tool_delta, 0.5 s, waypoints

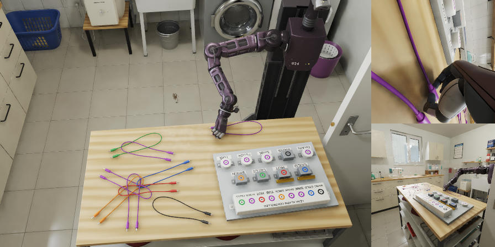R 113 1427 1021, -53 85 -5, 9 -1 -100, 1, tips 15 29 89, 15 49 91, 5 37 58, -8 34 53, -17 33 48. Base. Camera 1427, -2 79 61, 100 3 0

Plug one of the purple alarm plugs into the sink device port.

R473503452501514502499t500507497i501492498m500500496r500500496l500500497 B500500500
